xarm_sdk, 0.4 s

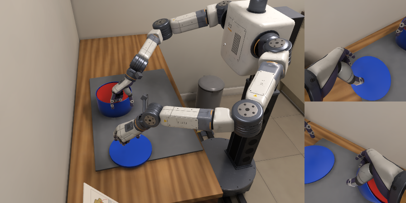R 676 13 127, 1 29 -96, 100 -2 0, 54, tips 15 0 124, 15 94 125, 6 44 74, -10 40 66, -21 39 59. L 686 227 127, -2 -28 -96, -100 8 0, 54, tips 15 0 124, 15 -94 125, 6 -44 74, -10 -40 66, -21 -39 59. Base. Camera 739 955 935, -17 -75 -64, -97 23 -1
right.set_servo_cartesian([676.3, 12.9, 127.5, 179.8, -16.7, 89.1])
right.set_gripper_position(474)
right.move_thumb(14.7, 0.0, 124.4)
right.move_index(15.1, 93.6, 125.4)
right.move_middle(6.2, 43.6, 74.0)
right.move_ring(-9.6, 39.8, 66.3)
right.move_little(-21.5, 38.6, 59.4)
left.set_servo_cartesian([686.5, 226.7, 127.0, -179.8, -16.6, -94.7])
left.set_gripper_position(476)
left.move_thumb(15.1, 0.0, 124.3)
left.move_index(15.1, -93.6, 125.2)
left.move_middle(6.3, -43.8, 74.4)
left.move_ring(-10.0, -40.1, 66.0)
left.move_little(-21.3, -39.4, 59.4)
base.move(0.0, 0.0, 0.0)

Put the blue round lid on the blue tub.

right.set_servo_cartesian([669.4, 85.3, 74.2, 179.3, -16.0, 87.7])
right.set_gripper_position(479)
right.move_thumb(14.7, -0.1, 124.4)
right.move_index(15.1, 94.3, 125.4)
right.move_middle(6.3, 43.6, 74.1)
right.move_ring(-9.6, 39.9, 66.5)
right.move_little(-21.3, 38.6, 59.4)
left.set_servo_cartesian([679.8, 300.0, 73.0, -179.1, -16.2, -93.0])
left.set_gripper_position(480)
left.move_thumb(15.2, -0.4, 124.3)
left.move_index(15.1, -94.1, 125.1)
left.move_middle(6.4, -43.8, 74.5)
left.move_ring(-10.1, -40.3, 65.6)
left.move_little(-21.0, -39.5, 58.7)
base.move(0.0, 0.1, 0.0)
